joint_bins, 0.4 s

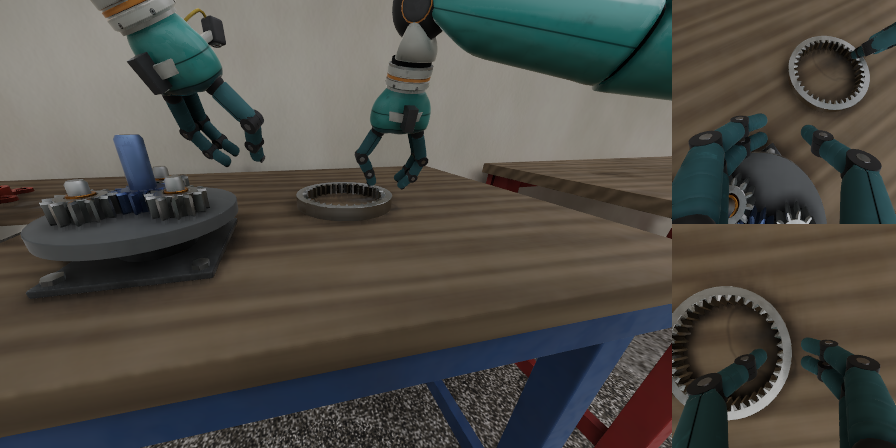R joints 79 52 -41 97 58 -96 146, 604 -196 49, 34 -3 -94, -8 -100 0, 37, tips 0 -28 146, 12 27 146, -12 26 147. L joints 110 61 -81 110 -103 56 -47, 561 44 105, 42 -36 -84, -60 -80 4, 37, tips 0 28 145, 12 -26 147, -12 -26 147. Torso joints 423. Base. Camera 192 -18 142, 90 -18 -39, -20 -98 0

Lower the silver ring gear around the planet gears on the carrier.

128 128 128 128 128 128 128 76 128 128 128 128 128 128 128 128 128 139 65 121 55 137 162 156 75 128 128 128 128 128 128 128 128 128 128 128 128 128
